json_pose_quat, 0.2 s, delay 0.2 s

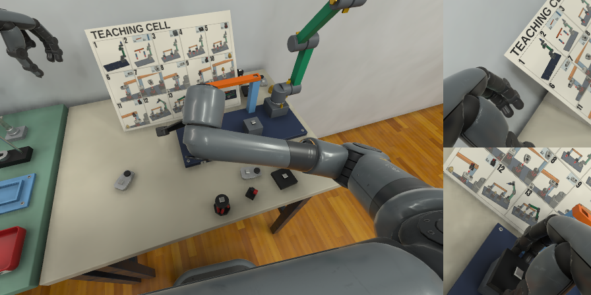R 502 -14 72, 0 -2 -100, 99 11 0, 48, tips 16 13 124, 26 78 125, 6 78 125, -14 43 57. L 632 304 254, 0 1 -100, -96 29 0, 45, tips 17 -16 123, 26 -78 124, 6 -77 125, -13 -40 66. Base. Head -11 54. Camera 121 -15 522, 57 -12 -81, -20 -98 0
{"right": {"position": [0.502, -0.014, 0.072], "rotation": [0.008, 0.666, 0.746, -0.006], "gripper": 0.048, "thumb": [0.016, 0.013, 0.124], "index": [0.026, 0.078, 0.125], "middle": [0.006, 0.078, 0.125], "ring": [-0.014, 0.043, 0.057]}, "left": {"position": [0.632, 0.304, 0.254], "rotation": [0.002, -0.596, 0.803, 0.002], "gripper": 0.045, "thumb": [0.017, -0.016, 0.123], "index": [0.026, -0.078, 0.124], "middle": [0.006, -0.077, 0.125], "ring": [-0.013, -0.040, 0.066]}, "base": [0.000, 0.000, 0.000], "head": [-0.199, 0.947]}

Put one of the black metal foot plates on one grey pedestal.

{"right": {"position": [0.502, -0.013, 0.070], "rotation": [0.007, 0.666, 0.746, -0.008], "gripper": 0.054, "thumb": [0.017, 0.010, 0.124], "index": [0.026, 0.081, 0.125], "middle": [0.006, 0.081, 0.125], "ring": [-0.013, 0.043, 0.057]}, "left": {"position": [0.633, 0.304, 0.254], "rotation": [0.001, -0.596, 0.803, 0.003], "index": [0.026, -0.077, 0.124], "middle": [0.006, -0.077, 0.124], "ring": [-0.013, -0.040, 0.067]}}
